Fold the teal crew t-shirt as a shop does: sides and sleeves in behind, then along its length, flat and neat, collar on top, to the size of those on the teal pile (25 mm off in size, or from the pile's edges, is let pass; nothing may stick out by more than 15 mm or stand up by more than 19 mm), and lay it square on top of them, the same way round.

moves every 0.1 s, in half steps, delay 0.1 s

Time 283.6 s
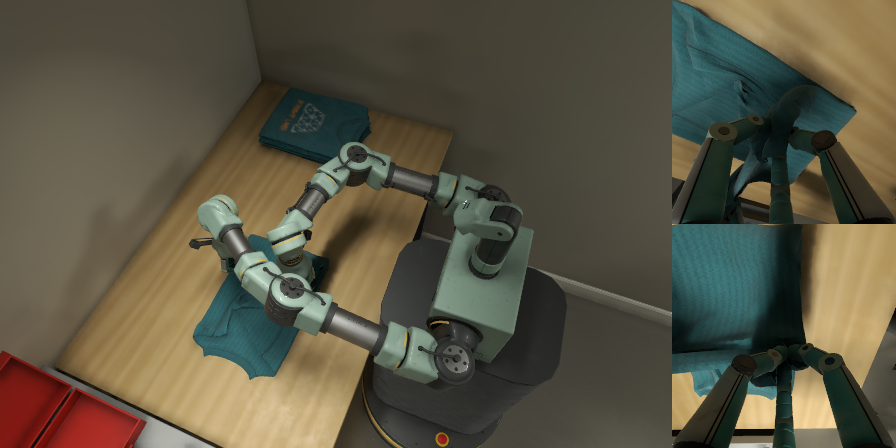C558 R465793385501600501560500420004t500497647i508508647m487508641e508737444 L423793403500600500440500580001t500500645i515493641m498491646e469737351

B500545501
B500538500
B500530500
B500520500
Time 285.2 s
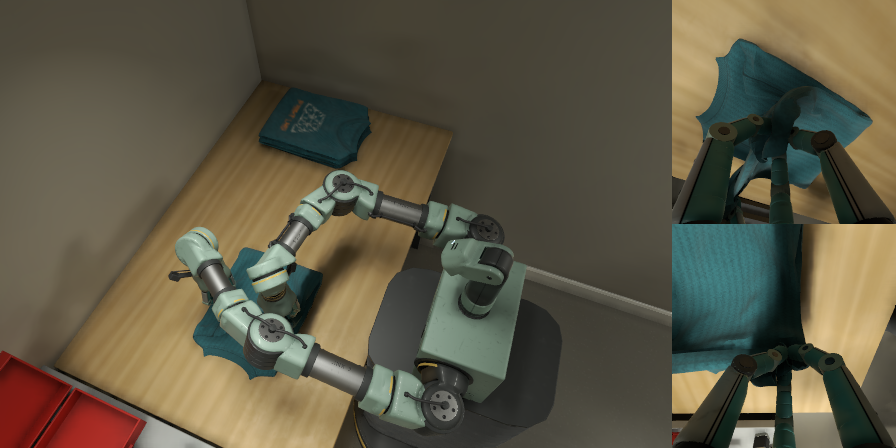C558 R457793365501600501560500420004t500497647i508508647m487508641e498737421 L415793383500600500440500580001t500500645i515493641m498491646e460737328

R509498514 L510498512 B500507500
R511498520 L512498518 B500510500
R513498526 L515498524 B500513500
R514498530 L517498527 B500514500
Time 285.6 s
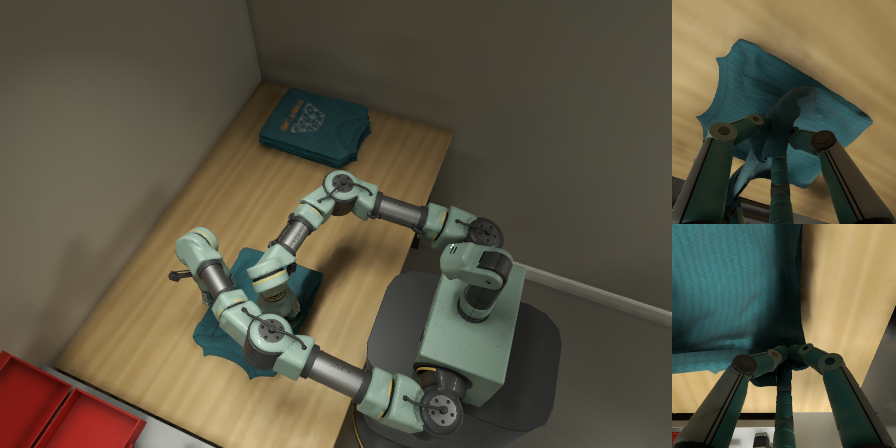C558 R457793365500600500560500420004t500497647i508508647m487508641e498737421 L415793383500600500440500580001t500500645i515493641m498491646e460737327

R517498530 L517498530 B500515500
R516496533 L518496532 B500515500
R516496533 L518496532 B500514500
R514496530 L517496527 B500513500
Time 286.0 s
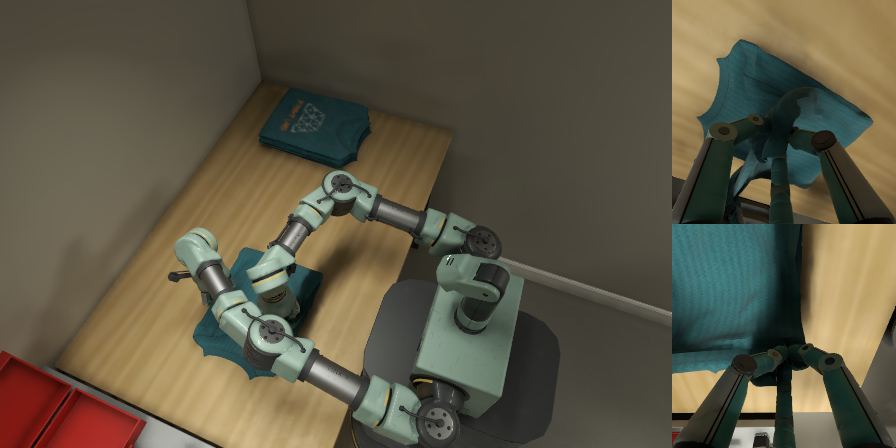C558 R457793364500600501560500420004t500497647i508508647m487508641e498737421 L415793382500600500440500580001t500500645i515493641m498491646e460738327

R513498526 L515498524 B500511500
R511498520 L514498517 B500508500
R509498514 L512498511 B500505500
hold
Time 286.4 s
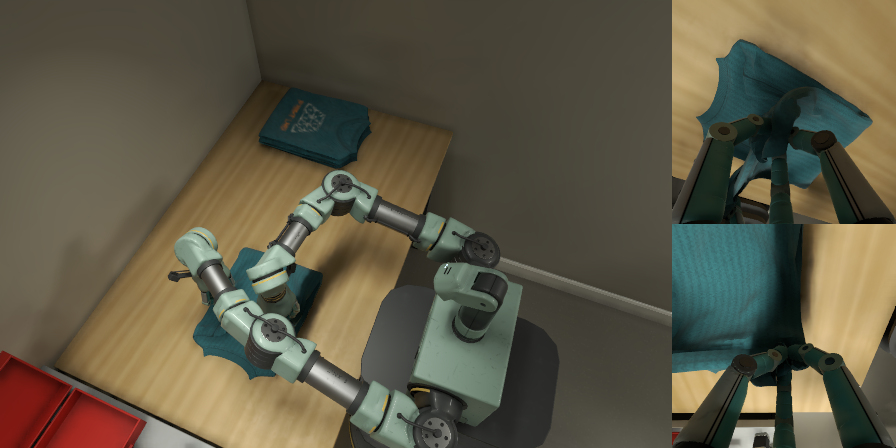C558 R457793364500600501560500420004t500497647i508508647m487508641e498737421 L415793383500600500440500580001t500500645i515493641m498491646e461739329

hold
hold
hold
L505498496
